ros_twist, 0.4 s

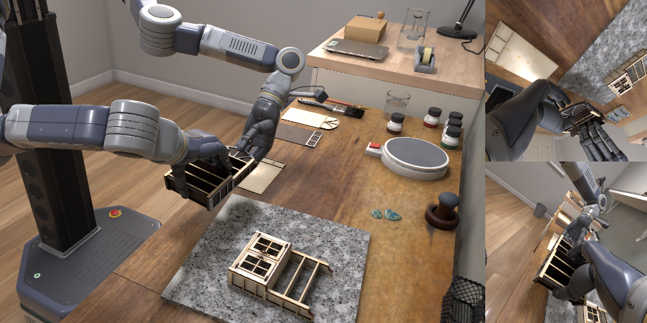R 554 -171 120, 2 24 -97, 9 97 25, 61, tips 15 4 125, 21 80 125, 4 80 125, -13 80 122, -27 87 110. L 586 -51 116, -13 -98 -13, -1 -13 99, 24, tips 15 -27 124, 21 -66 125, 4 -66 126, -13 -67 122, -27 -69 109. Camera 891 -687 548, -36 76 -54, 89 46 5

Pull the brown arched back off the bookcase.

right_twist: {linear: {x: 0.000, y: 0.000, z: 0.000}, angular: {x: 0.00, y: 0.00, z: 0.00}}
right_gripper: {position: 0.046}
right_thumb: {thumb_x: 0.000, thumb_y: 0.000, thumb_z: 0.000}
right_index: {index_x: 0.000, index_y: 0.000, index_z: 0.000}
right_middle: {middle_x: 0.000, middle_y: 0.000, middle_z: 0.000}
right_ring: {ring_x: 0.000, ring_y: 0.000, ring_z: 0.000}
right_little: {little_x: 0.000, little_y: 0.000, little_z: 0.000}
left_twist: {linear: {x: 0.000, y: 0.000, z: 0.000}, angular: {x: 0.00, y: 0.00, z: 0.00}}
left_gripper: {position: 0.011}
left_thumb: {thumb_x: 0.000, thumb_y: -0.012, thumb_z: 0.000}
left_index: {index_x: 0.000, index_y: 0.014, index_z: 0.000}
left_middle: {middle_x: 0.000, middle_y: 0.014, middle_z: 0.000}
left_ring: {ring_x: 0.001, ring_y: 0.020, ring_z: 0.000}
left_little: {little_x: 0.000, little_y: 0.019, little_z: 0.000}
